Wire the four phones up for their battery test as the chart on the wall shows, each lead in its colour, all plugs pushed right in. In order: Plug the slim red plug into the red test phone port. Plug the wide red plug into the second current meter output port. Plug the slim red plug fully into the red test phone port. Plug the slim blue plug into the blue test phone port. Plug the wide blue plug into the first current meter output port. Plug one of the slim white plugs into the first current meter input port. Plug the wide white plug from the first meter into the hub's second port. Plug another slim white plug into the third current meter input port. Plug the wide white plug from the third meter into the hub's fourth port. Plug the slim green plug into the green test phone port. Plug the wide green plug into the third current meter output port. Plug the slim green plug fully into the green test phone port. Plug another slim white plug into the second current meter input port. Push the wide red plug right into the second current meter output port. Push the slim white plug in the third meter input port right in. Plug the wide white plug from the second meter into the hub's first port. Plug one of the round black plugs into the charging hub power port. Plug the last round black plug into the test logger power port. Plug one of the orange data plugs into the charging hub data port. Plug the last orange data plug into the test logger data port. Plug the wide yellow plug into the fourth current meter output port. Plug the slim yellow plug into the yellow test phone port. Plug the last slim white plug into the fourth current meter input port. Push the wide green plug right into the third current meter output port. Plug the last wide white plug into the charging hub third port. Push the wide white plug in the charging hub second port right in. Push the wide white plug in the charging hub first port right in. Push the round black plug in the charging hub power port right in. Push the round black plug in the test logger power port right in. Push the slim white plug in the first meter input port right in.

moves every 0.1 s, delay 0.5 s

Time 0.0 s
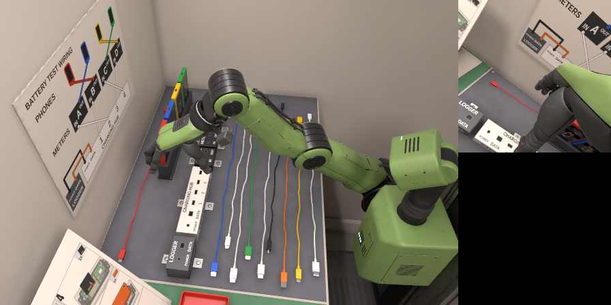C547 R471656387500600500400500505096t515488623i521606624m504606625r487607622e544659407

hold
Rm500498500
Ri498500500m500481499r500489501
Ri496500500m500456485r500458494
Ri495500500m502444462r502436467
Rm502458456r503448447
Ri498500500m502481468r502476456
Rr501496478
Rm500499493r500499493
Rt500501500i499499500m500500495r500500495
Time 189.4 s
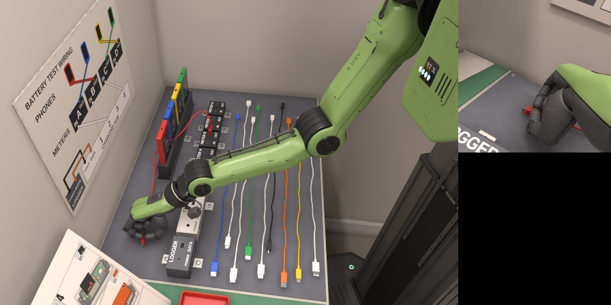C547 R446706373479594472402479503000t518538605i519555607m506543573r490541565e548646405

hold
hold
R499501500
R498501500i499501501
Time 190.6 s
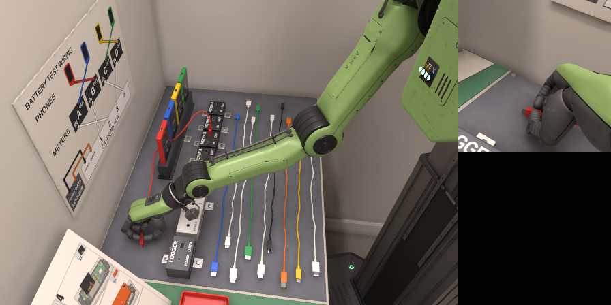C547 R444707373479594472402479503000t517537606i519557608m507543575r490540566e546645405

R497502499i500499499
R498502499
R498502500
R498503500
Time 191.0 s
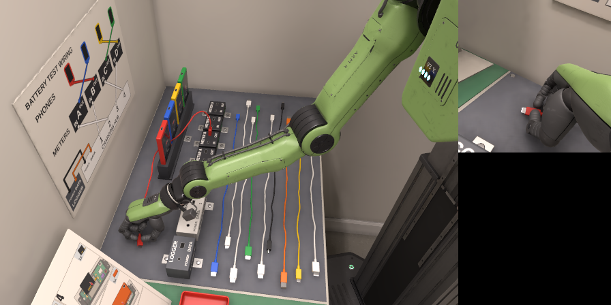C547 R443707373479594472402479503000t518537606i518558609m507543575r490540566e544645405

Rt500499502
hold
hold
hold
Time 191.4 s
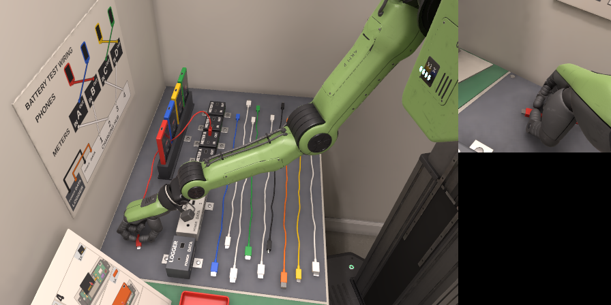C547 R442707373479594472402479503000t518538605i518557608m507543575r490540566e543644404

R499503499
R499502499t499498503
R499500500
R500500500
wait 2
R501500500t499499501
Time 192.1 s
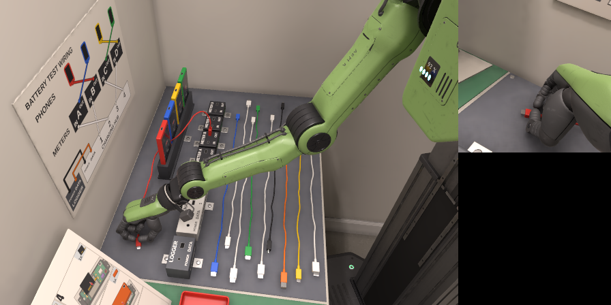C547 R442707373479594472402479503000t518538606i518557608m507543575r490540566e542643404

R501498500
R500498499t499499500
R500497499
Rt501500499
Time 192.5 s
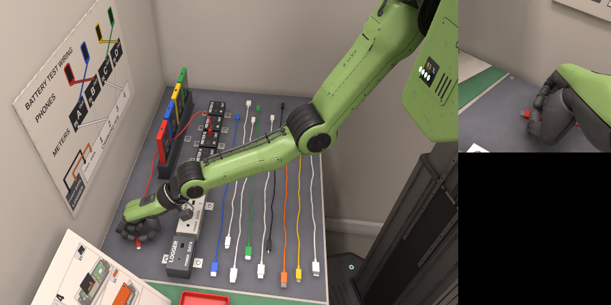C547 R442707373479594472402479503000t518537607i518557608m507543575r490540566e542643404

R500499500t501501499
Rt501501499
hold
R500499500499501499500t500496499i499504500
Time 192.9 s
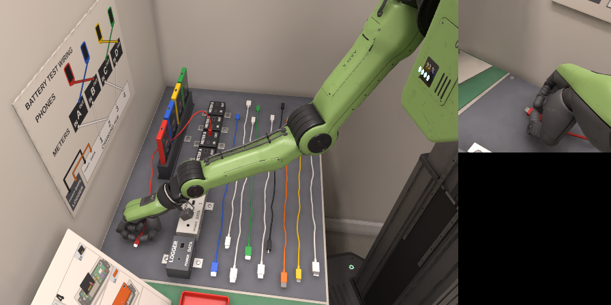C547 R442706373479594472402479503000t517536608i518557608m507543575r490540566e543644405

R500497502497504497500t500492501i499507500
R500495504494507494500
R500495508492510492500t500496500
R500494510491512491500
R501496511491512491500
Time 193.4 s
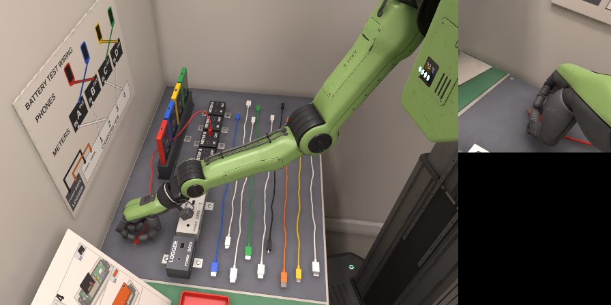C547 R442706373479594472402479503000t518537607i518557608m507543575r490540566e543644404

R501498511493511492500
R501500507496506495500
hold
R500500500500500500500
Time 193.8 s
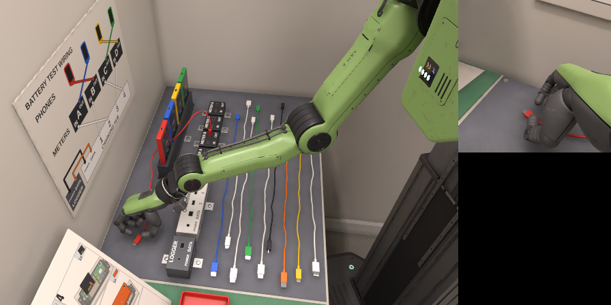C547 R442704375484592465402489516009t517530607i518564608m507543575r490540566e543644406

hold
hold
R500501498
R500503496
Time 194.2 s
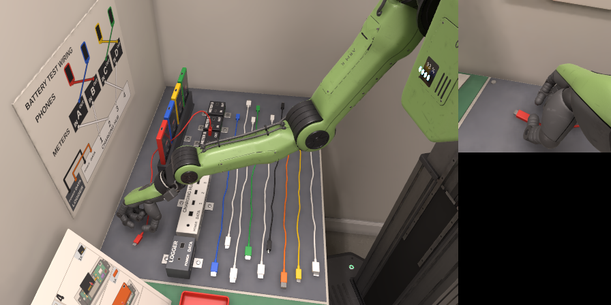C547 R443703378488590459404500529009t517530606i518564608m507543575r490540566e542644408

R500504495
R500504495500500500500
R499503495
R499504496500499500500
R500504496
R500505498
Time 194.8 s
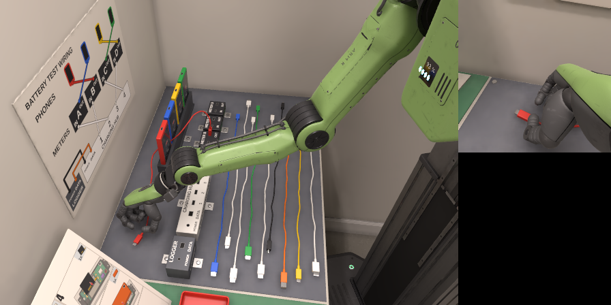C547 R443703377488590459404500529009t517530606i518564608m507543575r490540566e542644407

R500505500
R500505501
R500506500
R500506500
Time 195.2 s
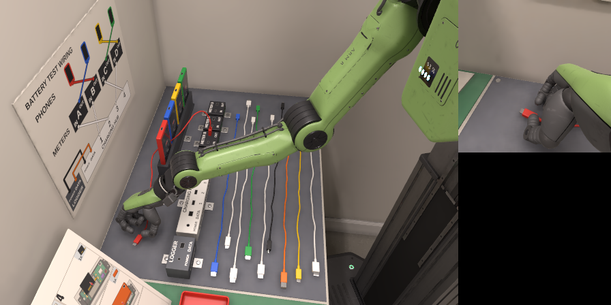C547 R442705375488590458404500528009t517530606i518564608m507543575r490540566e541643406

R500506500
R500505500
hold
hold
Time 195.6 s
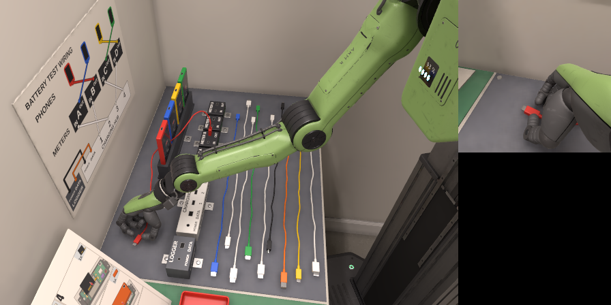C547 R442707375488590458404500527009t517530606i518564608m507543575r490540566e540642406

Rt500503500i500497500
Rt500505500i501495500
hold
Ri501495500
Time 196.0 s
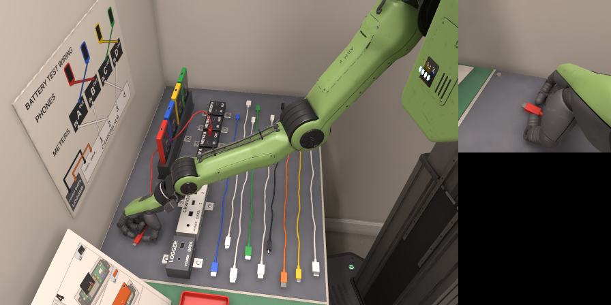C547 R442709375488590458404500527009t518530606i518564608m507543575r490540566e539641406

Ri500495500
Rt500499500i499500500
Rt500504497i501495497m500500498r500500498
Rt501511494i502489493m500500497r500500497
Rt502517491i504485490m500500497
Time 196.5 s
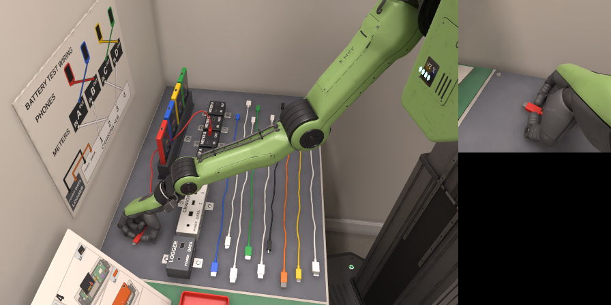C547 R442709375488590458404500527004t518533606i518560608m507543575r490540566e539641406

Ri503485491m500500497r500500497
Rt502517491i504483491m500500497r500500497
Rm500500497
Ri504483490m500500497r500500497
